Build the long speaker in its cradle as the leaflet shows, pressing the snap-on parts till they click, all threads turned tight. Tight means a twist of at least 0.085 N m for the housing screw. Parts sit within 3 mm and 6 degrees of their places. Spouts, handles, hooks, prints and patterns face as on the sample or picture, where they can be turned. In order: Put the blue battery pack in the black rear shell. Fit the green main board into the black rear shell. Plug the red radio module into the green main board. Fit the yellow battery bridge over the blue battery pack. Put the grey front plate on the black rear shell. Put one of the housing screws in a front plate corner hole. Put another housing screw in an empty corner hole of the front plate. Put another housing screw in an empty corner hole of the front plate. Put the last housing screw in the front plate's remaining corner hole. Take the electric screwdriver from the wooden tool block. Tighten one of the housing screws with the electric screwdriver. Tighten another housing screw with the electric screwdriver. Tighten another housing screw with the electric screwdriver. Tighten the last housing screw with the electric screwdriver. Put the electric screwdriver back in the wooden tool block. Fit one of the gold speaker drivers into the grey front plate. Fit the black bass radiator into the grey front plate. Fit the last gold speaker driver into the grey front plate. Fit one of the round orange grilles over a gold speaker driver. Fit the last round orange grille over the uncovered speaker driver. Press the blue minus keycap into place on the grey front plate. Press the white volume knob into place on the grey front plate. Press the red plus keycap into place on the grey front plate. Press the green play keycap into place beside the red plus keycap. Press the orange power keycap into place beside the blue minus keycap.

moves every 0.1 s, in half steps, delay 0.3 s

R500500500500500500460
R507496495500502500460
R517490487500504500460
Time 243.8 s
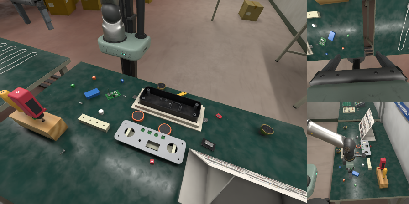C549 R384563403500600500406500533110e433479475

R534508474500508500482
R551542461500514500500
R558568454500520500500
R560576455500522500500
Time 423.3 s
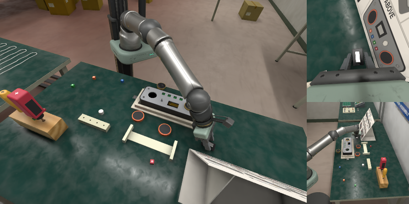C549 R568631311543587475449500414038e500561403

hold
hold
R502494500
R505476505500498500500
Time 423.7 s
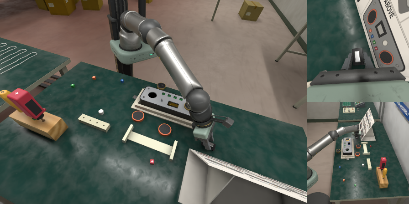C549 R568631311543587475449500414027e500560403

R513462525500496500500
R530464555500492500500
R544476578500488500500
R548492587500486500500
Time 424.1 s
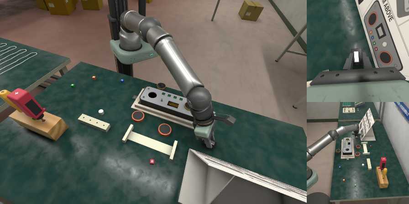C549 R569627314544587476450500413026e500556404

R547500591500486500500
R549504591500486500500
R548506589500486500500
R548510587502486500500
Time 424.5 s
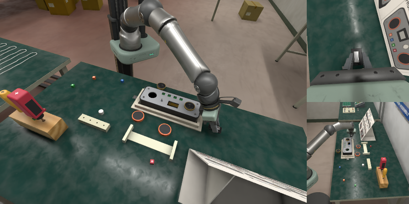C549 R579624332546586479459500409026e500541411

R543512580502488500500
R533520562500490500500
R519524538
R507520516
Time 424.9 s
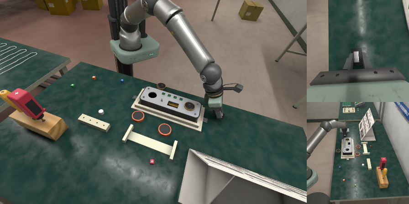C549 R590627353548587485469500405026e503534416

R503514505
R502510500
R500506500
hold
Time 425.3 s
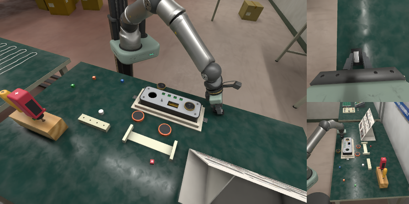C549 R591631356548586485471500404026e505535417

R500502500
hold
hold
R500502500500500500510
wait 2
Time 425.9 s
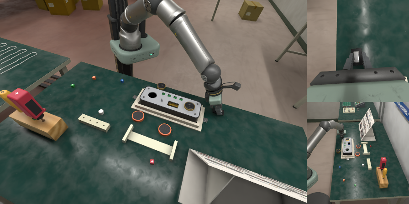C549 R592631356548586485471500404026e505535417

hold
R500492500500500502500
R500474500501500504500
R498460500505498515500
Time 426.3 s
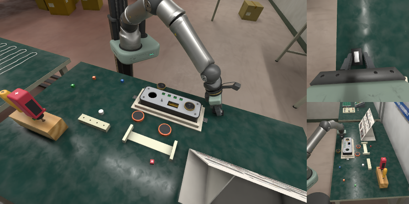C549 R592631356548586485471500404036e505535417

R494460501509498534500
R497470504513498545500
R505488505514498544500
R505504503510498533500
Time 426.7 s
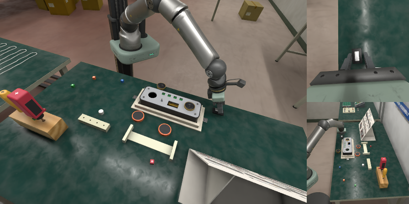C549 R591625356537592489472500404036e510534420

R504512503
R500510502501500504500
R498506500
hold
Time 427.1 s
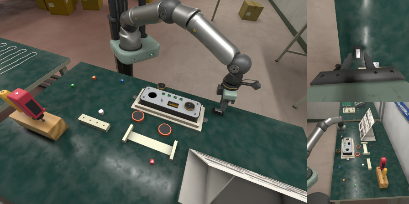C549 R592624357514599496473500404036e521545422

hold
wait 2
R500514500500504500500
R498526500500506500500
R498530500500504500500
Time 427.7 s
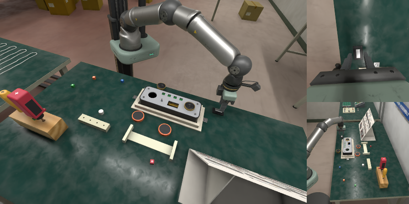C549 R591625357514599497473500404036e521546422

R498524500
R500520500500502500500
R500516500
hold
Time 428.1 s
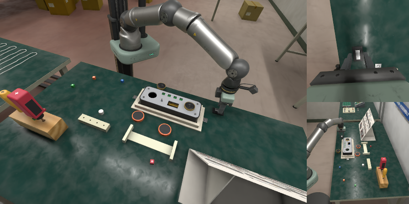C549 R591630357513599496470500405036e522548421

hold
hold
R500502500500500500464
hold
